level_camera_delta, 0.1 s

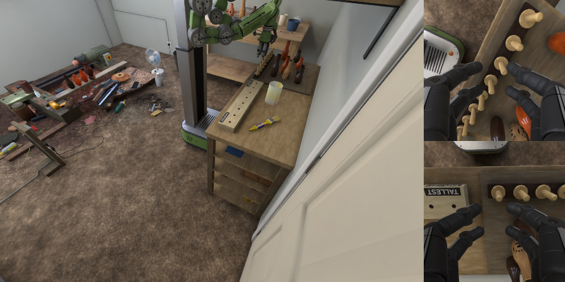R 362 526 1291, 0 100 0, 46 0 89, 31, tips 18 -24 146, 18 23 147, -18 23 147, -18 -23 147. L 477 543 1590, 6 100 1, 100 -6 -2, 30, tips 18 23 147, 18 -23 147, -18 -23 147, -18 23 146. Base. Camera 1514, 1 75 66, 100 -1 0

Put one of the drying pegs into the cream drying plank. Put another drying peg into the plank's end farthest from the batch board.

R503513510501500500501t500500500i500500500m500500500r500499500 L494523499499494506501t500500500i500499500m500499500r500501500 B500500500
